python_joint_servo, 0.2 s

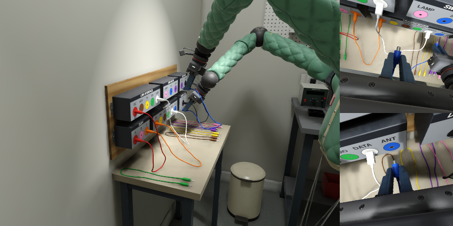R joints 117 37 -127 115 -120 57 90, 814 -141 930, 59 0 -81, 0 -100 0, 14. L joints 135 26 -127 112 -79 59 76, 751 43 1092, 37 0 -93, 0 -100 0, 14. Torso joints 584. Base. Camera 424 1116 1321, 34 -89 -30, -93 -36 1
right.servo_j([2.037, 0.654, -2.210, 2.012, -2.087, 0.992, 1.564])
right.gripper.move(0.014)
left.servo_j([2.363, 0.451, -2.218, 1.955, -1.371, 1.025, 1.325])
left.gripper.move(0.014)
torso.move(0.584)
base.move(0.000, 0.000, 0.000)

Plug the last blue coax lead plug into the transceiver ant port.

right.servo_j([2.034, 0.650, -2.208, 2.009, -2.088, 0.992, 1.566])
right.gripper.move(0.000)
left.servo_j([2.362, 0.453, -2.219, 1.954, -1.371, 1.026, 1.322])
left.gripper.move(0.000)
